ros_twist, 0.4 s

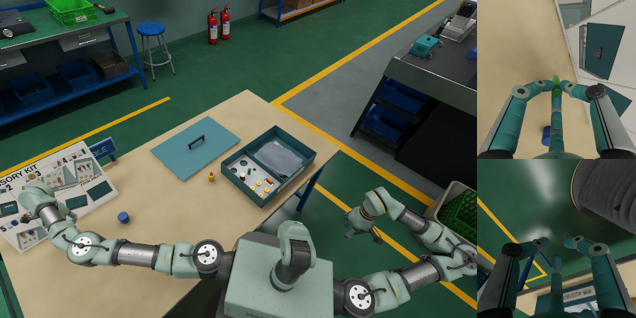R 330 -280 150, 0 0 -100, 1 100 0, 27, tips 0 -21 146, 19 11 147, -19 11 147. L 91 857 76, 1 9 -100, 39 92 8, 13, tips 0 14 146, 12 -7 146, -13 -8 146. Base. Camera -182 113 1062, 63 11 -77, 23 -97 5

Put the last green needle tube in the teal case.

right_twist: {linear: {x: 0.000, y: 0.000, z: 0.000}, angular: {x: 0.00, y: 0.00, z: 0.00}}
right_gripper: {position: 0.027}
right_thumb: {thumb_x: 0.000, thumb_y: 0.000, thumb_z: 0.000}
right_index: {index_x: 0.000, index_y: 0.000, index_z: 0.000}
right_middle: {middle_x: 0.000, middle_y: 0.000, middle_z: 0.000}
left_twist: {linear: {x: 0.054, y: -0.130, z: 0.083}, angular: {x: 0.00, y: 0.00, z: 0.00}}
left_gripper: {position: 0.000}
left_thumb: {thumb_x: 0.000, thumb_y: 0.000, thumb_z: 0.000}
left_index: {index_x: 0.000, index_y: 0.000, index_z: 0.000}
left_middle: {middle_x: 0.000, middle_y: 0.000, middle_z: 0.000}
cmd_vel: {linear: {x: 0.000, y: 0.000}, angular: {z: 0.000}}
